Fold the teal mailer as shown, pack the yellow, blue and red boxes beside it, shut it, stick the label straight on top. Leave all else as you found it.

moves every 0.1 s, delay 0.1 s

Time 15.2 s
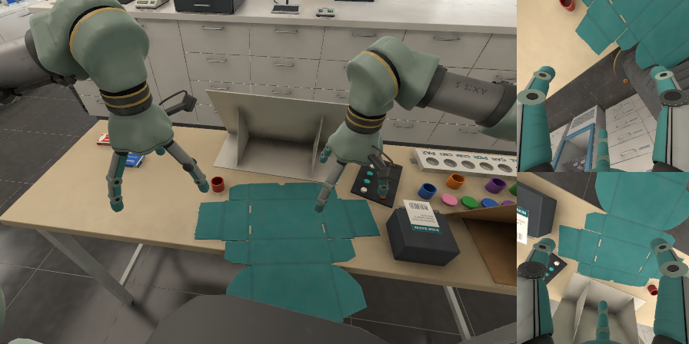C546 R543600337500600500403500522142t500418647i571541647m429541647e601546297 L455585326501600500597499477142t500582647i571459647m429459647e389544313

R501499499500445500500t500511500i490494500m510494500 L537535524496497483500t500488500i490506500m510506500
R500499499500443500500t500509499i491495499m509495499 L539536526496497482500t500491500i491505500m509505500
R500498499500442500500t500506500i491495500m509495500 L540535526496497482500t500494500i490505500m510506500
R501498498500442500500t500505500i490494500m510494500 L540534525496497482500t500495500i490506500m510506500
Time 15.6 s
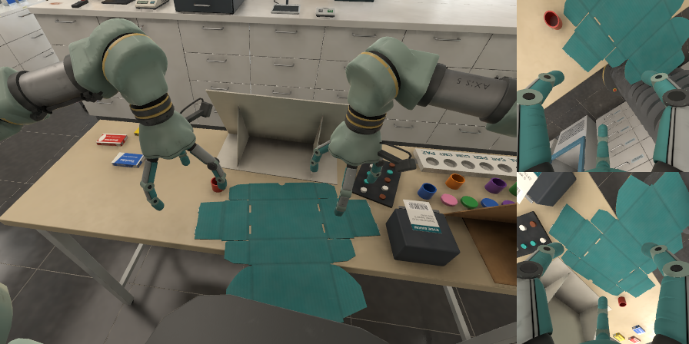C546 R543600337500600500409500459118t500432647i558533647m442533647e601542296 L468597335520598495596479481119t500568647i558466647m442466647e393558316

R501498498500442501500t500506500i490494500m510494500 L540534525496497482500t500495500i491506500m509505500
R501499498500443501500t500507500i490494500m510494500 L540534525497497482500t500493500i491506500m510506500
R501499498500443500500t500508500i490494500m510494500 L540535525497497482500t500492500i490506500m510506500
R501499499500442500500t500508500i490494499m510494499 L540536525497497481500t500492500i490505499m510506499
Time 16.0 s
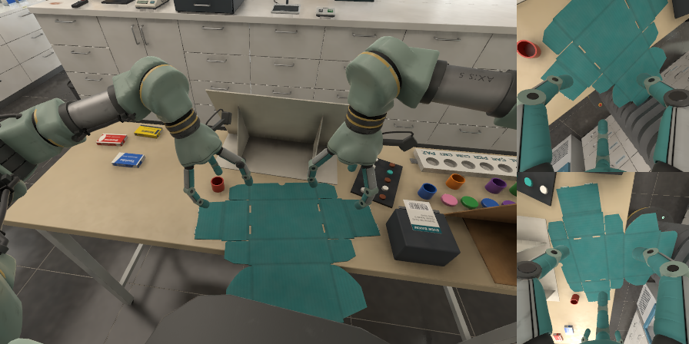C546 R543600337500600500458500409094t500440647i546526647m454526647e601538296 L483609344541591491590458486095t500560647i546474647m454474647e398571319

R500499499500442500500t500508500i493496498m507496498 L539538525496497481500t500492500i490506495m510506494
R501498499500442500500t500508500i496498498m504498498 L537539524496497480500t500492500i489506491m510506490
R500498498500442500500t500509500i497499498m503499498 L535541522496497480500t500492500i489506488m511506488
R501499498500442500500t500503499i498499499m502499499 L532543520496497479500t500489495i495503493m504502494
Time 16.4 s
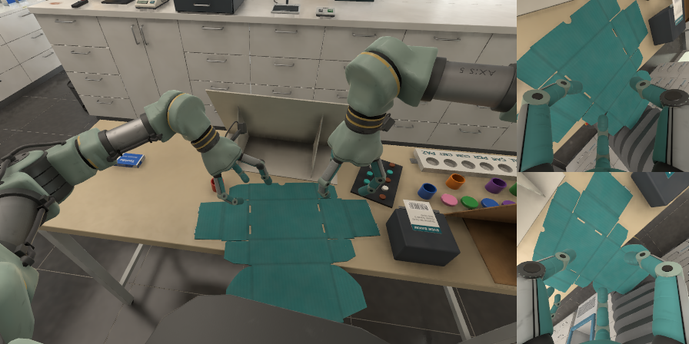C546 R543600337500600500528500404074t500451647i537521645m463521645e600534295 L497623353561578488578438491066t500550647i532482640m468482639e406587318

R500499498500442501500t500506499i490494497m510494497 L527545516496497479500t500488491i497502495m503502496
R501499498500442501500t500503499i500500499m500500499 L521543513496496480500t500488489i498501498m502501498
R500498499500442500500t500504499i501500500m499500500 L512530508498497486500t500489493i498501498
R501500498501445501500t500502498i504502501m496502501 L506514503t500491499i491505495m509505495
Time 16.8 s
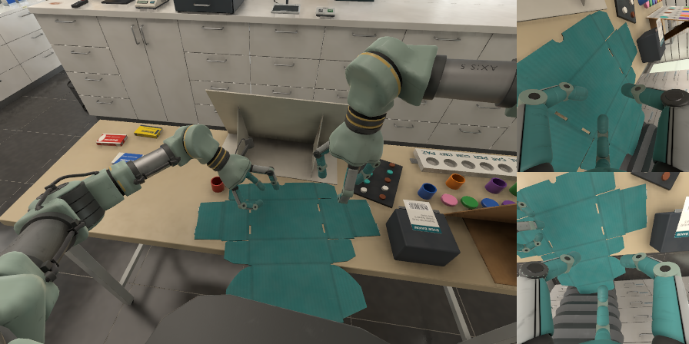C546 R543600337500600500584500446063t500457646i533519643m467519643e599531295 L507638359579560486560420498048t500534637i527484633m473484633e414601314

R503508492503457504500 Lt500502500i499500499m501500499
R507516484505471509500i501501500m499501500 L501498498t500501497
R510522479506481513500 Lt500500497i501500501m499500501
R511524478506485515500 Lt500495498i493504497m507505497
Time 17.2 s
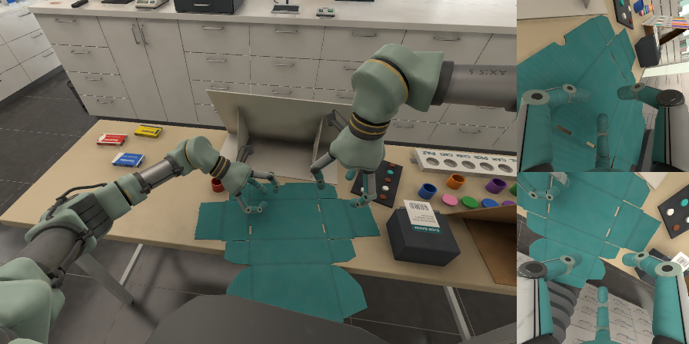C546 R544604334494600503600507494066t500458644i535520644m465520644e607535290 L507640360581557487558418499043t500531634i525485632m475485632e414602314

R510524479506485515500 Lt500500499i501500500m499500500
R509524479506485514500 Lt500501499i503498501m497498501
R509524479507485514500 Li505497502
R509524478507486514500
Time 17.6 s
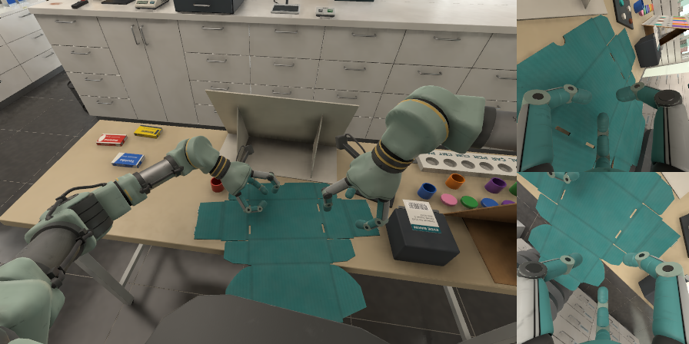C546 R547613327475597507596524514067t500458644i535521644m465521644e620547281 L507640360581557487558418498042t500530633i524486632m476486632e414602314

R509524478507486514500
R509524479506485514500
R509525480506485514500
R509525480506485515500
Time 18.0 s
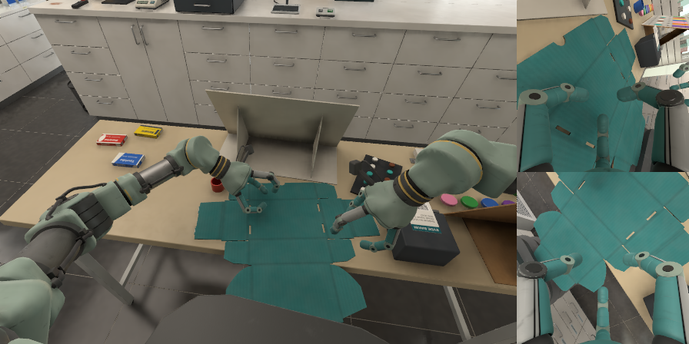C546 R550622320457590508586538533067t500458644i535521644m465521644e629558269 L507640360581557487558418498044t500530633i526485632m474485632e414602314

R509525480506485515500
R509525480506485514500
R508525480506485514500
R508525480507485514500
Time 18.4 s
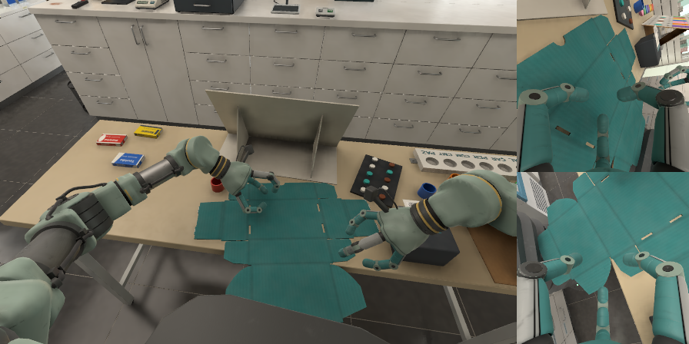C546 R552631313440580505570549551067t500458644i535521644m465521644e634568258 L507640360581557487558418498044t500530633i526485632m474485632e414602314

R508525480507485514500
R508525481507486513500 L499500499
R505526486504490509500 L499508499
R502528493502495505500 L499517499
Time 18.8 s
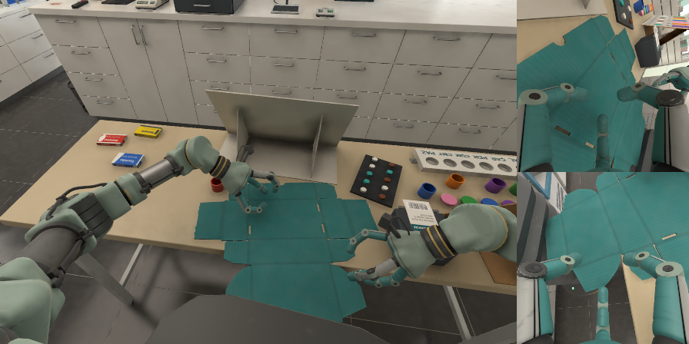C546 R555640306427569499551555566067t500458644i535521644m465521644e636577251 L507640360581558487558418498044t500530633i526485632m474485632e414603314

R499529497 L500521499
R499528499 L499519499
R499518499 L499514499
R499508499 L499510499
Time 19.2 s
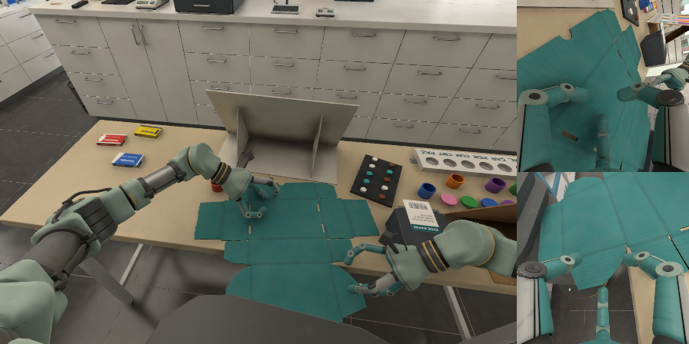C546 R555650305425567498548556568067t500458644i535521644m465521644e634582252 L507647360581557487558418498044t500530633i526486632m474485632e416605313

L500508498i501498501
hold
Li502494503
Li503493503
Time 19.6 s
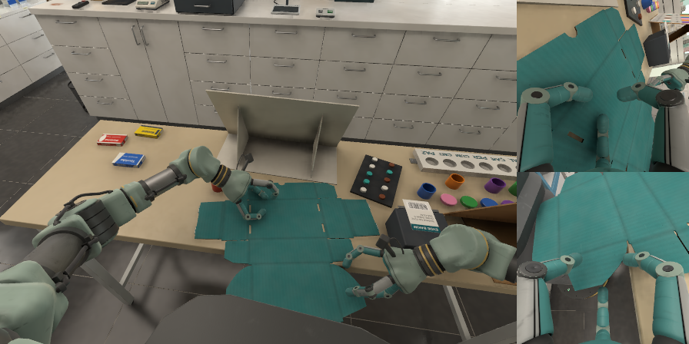C546 R555652305426567498548555568067t500458644i535521644m465521644e634583253 L507649361581558488558419497042t500530633i525490631m474486632e416606313

hold
R500499500 Li504491504m499499501
hold
R500498500 Li504490504
Li504489504
Li504488503m500499500
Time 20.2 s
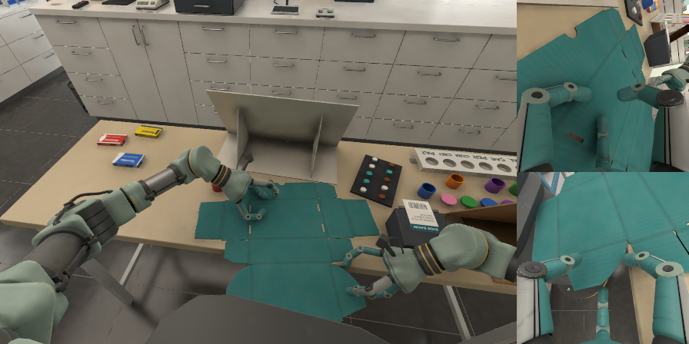C546 R555651306426567498548555568067t500458644i535521644m465521644e634583253 L507649361581558489558419497043t500530633i525489632m474485633e416606313

Li504488503
Li505487503
Li505487503
Li505486503
R495499500 Lm500501500
R488499500 Li505486503
R481498499500499500500 Li506486503
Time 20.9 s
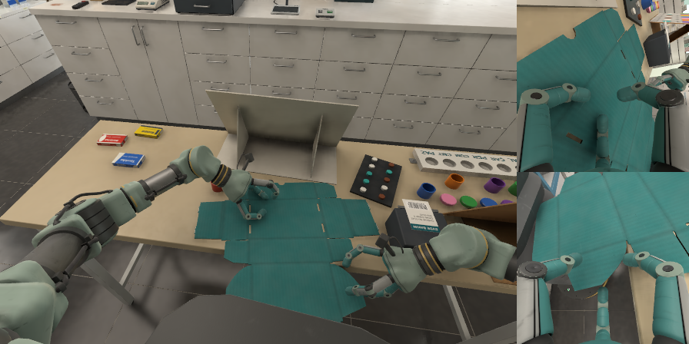C546 R554651306426567498548555568067t500458644i535521644m465521644e633583254 L507648361581558489558419496043t500530633i525487632m474485633e416605314

R478498499 Li506486503
R477498499
R477499499500499500500 Li506485503
R481491501497501501500
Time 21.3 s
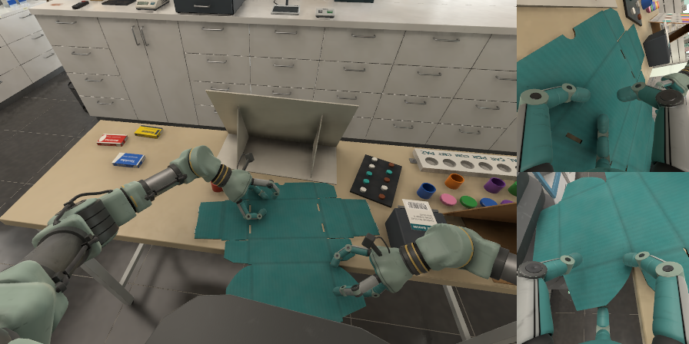C546 R546651306426567497547555568067t500458644i535521644m465521644e631584257 L507648361581558489558419496043t500530633i525486632m474485633e416605314

R489477505491505503500
R497466509486509504500
R501462513483510505500e501484509 Li507485503
R502464516482510505500
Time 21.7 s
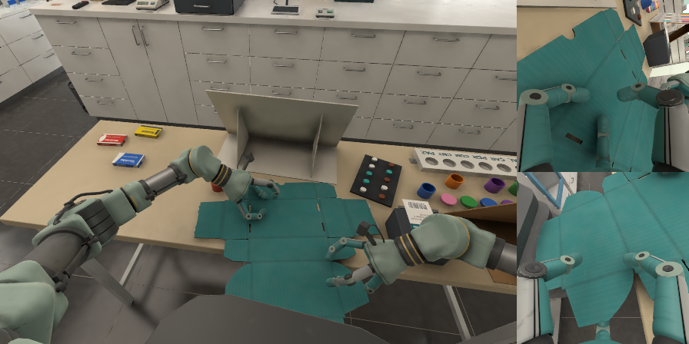C546 R544642308423563494550566556067t500458644i535521644m464521644e631581260 L507648361581558489558419496044t500530633i525486633m474486633e416605314

R502466520481510505500 Lm500499500
R502470522481510503500m500499500 Lm500498500
R501473525481510502500
R500476527481510500500
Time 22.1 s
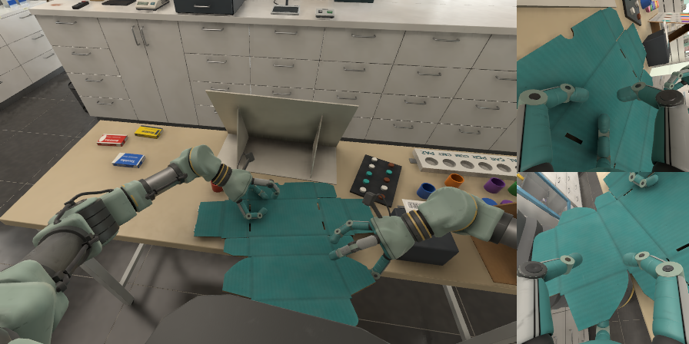C546 R544631315419558490552579532069t500458644i535521644m461522644e629577265 L507648361581558488558419497043t500530633i526484633m474487632e416605314

R499478530481510499500m505497499 Lm500496501
R499481531481511498500
R499484533481511497500m507497499 Lm499495502
R499489534483512495500m508497499
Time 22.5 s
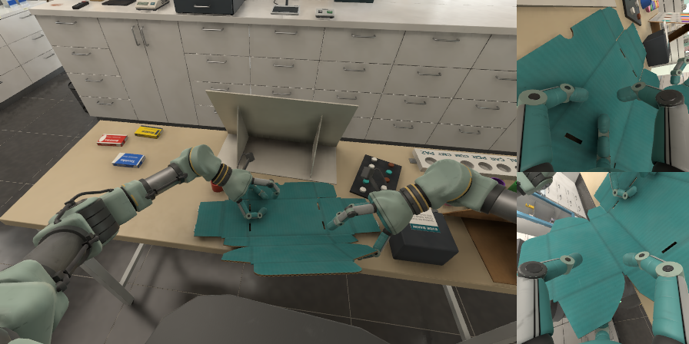C546 R545624326418556487556583505069t500458644i535521644m460522644e625573273 L507648361581558488558419497044t500530633i526484633m474487632e416605314

R499492535484512492500m509497499 Li506488503m499495501
R500496535486513490500 Lm499495501
R501499534487513490500m508497499
R501502532488513490500
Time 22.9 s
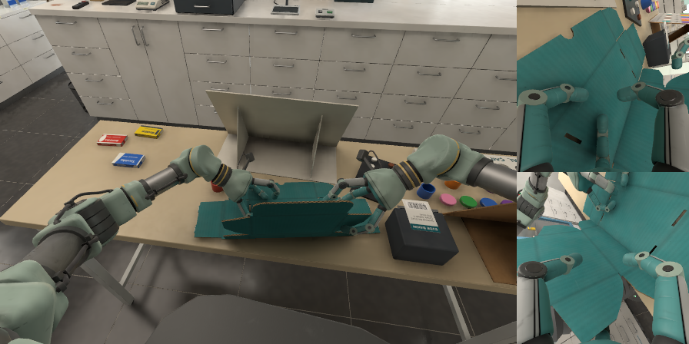C546 R545622338422562488563575481066t500458644i535521644m464520643e618569282 L507648361581558489558419497045t500530633i526484633m474484633e416605314

R501504529489513491500
R501505523490512492500 Li505488503
R502505516492510493500 Lm500499500
R502504511492509493500m503500500
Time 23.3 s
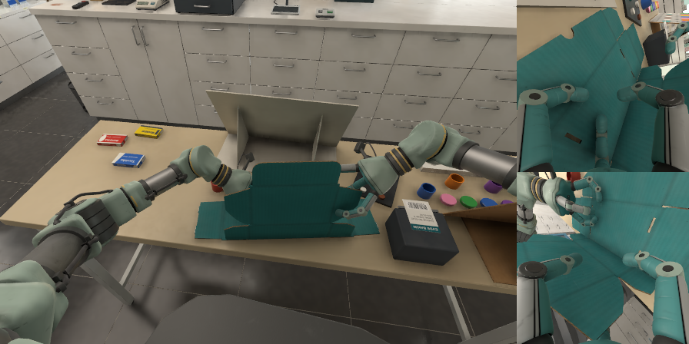C546 R546624347427568490566565462065t500458644i535521644m467519643e613567288 L507648361581558489558419496045t500530633i526485633m474482633e416605314

R502504509492509494500m502500500 L499508498i506488502m500501499
R503505509491510493500m501501500
R504506510490513492500 Lm500502499
R504507511489514491500m501501500e489492509 Lm500502500
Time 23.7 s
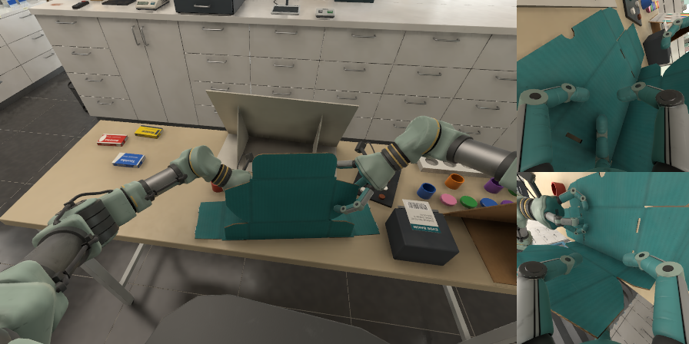C546 R547626350432573491565555447065t500458644i535521644m466520643e610565291 L507648361581558489558419496044t500530633i525486633m474484632e416605314

R505507511488516491500m501501500e489491509
R505508510488516491500 Li506487503
R505508508489516491500
R505507508489516491500 Li506486503
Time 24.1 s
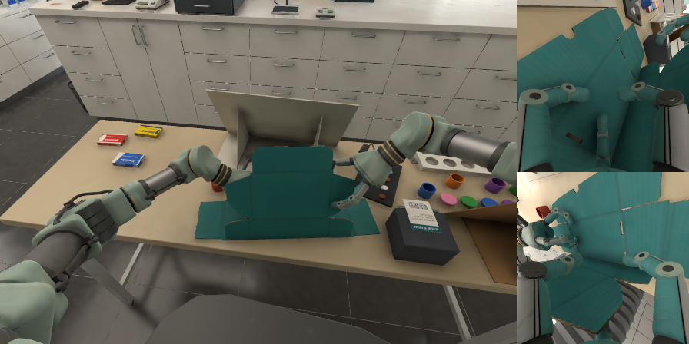C546 R549628354439579493558538428067t500458644i535521644m464521643e607562294 L507648361581558489558419496044t500530633i525486633m474485633e416605313

R505507507490516491500
R505508507490517491500
R505508506490517491500
R504506505492514492500m502500500
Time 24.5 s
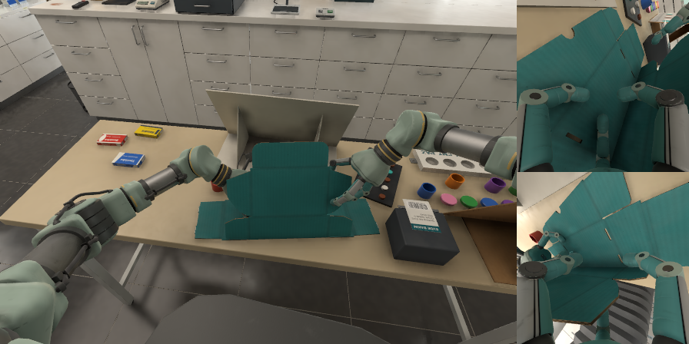C546 R551631356446584494544522413067t500458644i535521644m465521643e604560296 L507648361581558489558419496044t500530633i525486633m474485633e416605314

R502503502496509495500 Li506485503
hold
hold
hold
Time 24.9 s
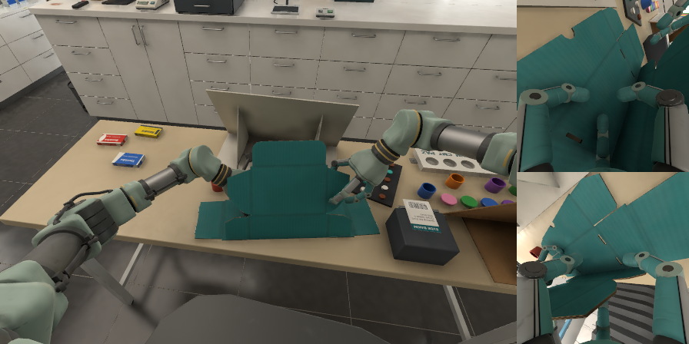C546 R552632357449586495538517409067t500458644i535521644m465521644e603559296 L507648361581558489558419496044t500530633i525486633m474485633e416605313

hold
Rm501499500 Li507485503
hold
hold
Rm501498500
hold
Li507484503
hold
hold
hold
Rm501498499
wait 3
R499499500500499501500
R498497498503494503500m501499500
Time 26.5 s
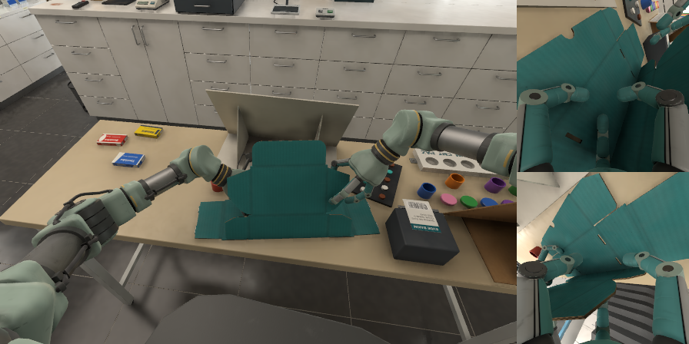C546 R552632357449586495538517409067t500458644i535521644m464520643e603559296 L507648361581558489558419496044t500530633i526485633m474485633e416605314

R496494496506488506500
R495492494509484508500
R495492493510483509500
R494491493511483509500m501498501
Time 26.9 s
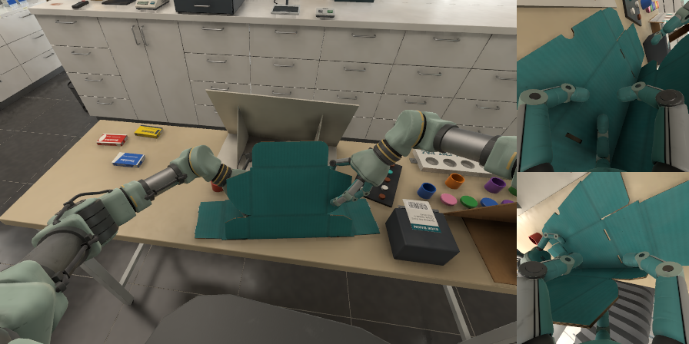C546 R550630355443582494551529419067t500458644i535521644m464521643e605561295 L507648361581558489558419496044t500530633i526485633m474485633e416605313

R494491492511483509500
R494491491511484509500
R495492490511484509500
R495492490512485509500
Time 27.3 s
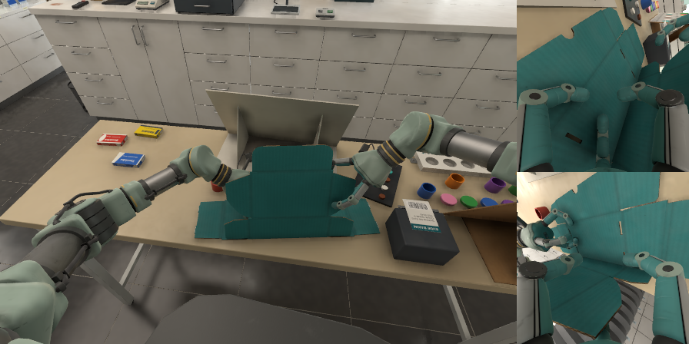C546 R548627352436576492562546436066t500458644i535521644m465520644e608563293 L507648361581558489558419496044t500530633i526485633m474485633e416605313

R495492490513485509500
R495492489513485509500 Li506484502
R495492487513485509500
R496492482513485510500m500499499
